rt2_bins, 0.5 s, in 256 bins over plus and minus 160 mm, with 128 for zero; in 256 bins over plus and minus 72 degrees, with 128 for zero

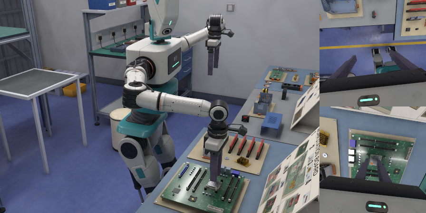R 472 -500 59, 1 0 -100, -11 -99 0, 33. L 308 163 259, 0 0 -100, 0 -100 0, 128. Base. Camera 643 -1477 756, -34 85 -40, 93 36 -2

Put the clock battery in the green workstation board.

0 130 215 142 128 128 115 190 128 128 128 128 128 128 0 128 128 128
